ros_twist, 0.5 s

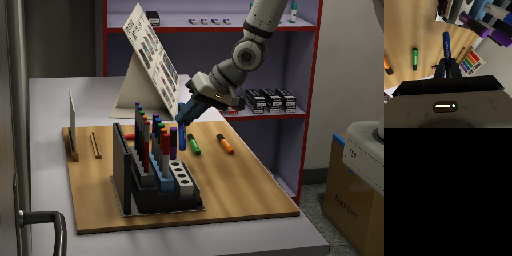R 508 -237 128, 56 -31 -77, 82 38 43, 15. Base. Camera 865 1089 630, -26 -90 -36, -97 26 4

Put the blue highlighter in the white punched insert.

twist: {linear: {x: -0.002, y: 0.085, z: 0.013}, angular: {x: -0.36, y: -0.04, z: 0.59}}
gripper: {position: 0.000}
cmd_vel: {linear: {x: 0.000, y: 0.000}, angular: {z: 0.000}}
